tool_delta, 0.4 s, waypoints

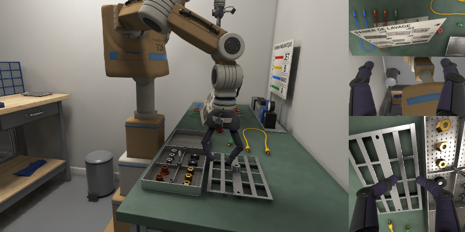R 138 273 567, 0 100 0, -92 0 40, 34, tips 0 -25 146, 0 25 146. L 238 -138 1245, 0 100 0, -16 0 -99, 126, tips 0 75 146, 0 -74 147. Base. Camera 1218, 0 25 97, 100 -1 0

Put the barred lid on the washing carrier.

R465457500500500478501t500500500i500500500 L500499500500500500500
